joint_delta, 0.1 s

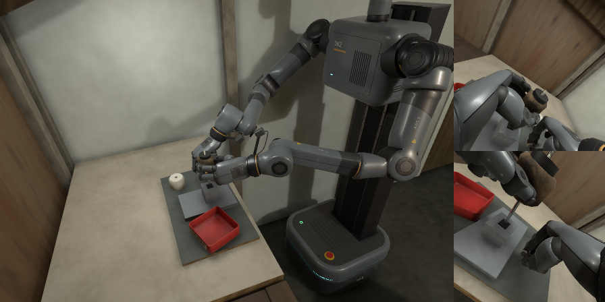R joints 44 21 -51 79 15 -67 57, 677 -26 64, 4 1 -100, 100 3 4, 6, tips 16 32 123, 24 54 125, 6 55 124, -14 43 57. L joints 18 20 -24 95 23 -26 82, 691 64 171, 37 -88 -30, -92 -39 0, 40, tips 16 -17 123, 26 -74 124, 6 -74 124, -14 -43 56. Torso joints 673. Base. Camera 855 707 653, -28 -78 -55, -92 38 -6

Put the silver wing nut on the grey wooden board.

R486492490470483536507494t503519494i499489496m500492496r500500500 L500500500498500501499485t500485497i501506499m500508497r500500500 B500500500
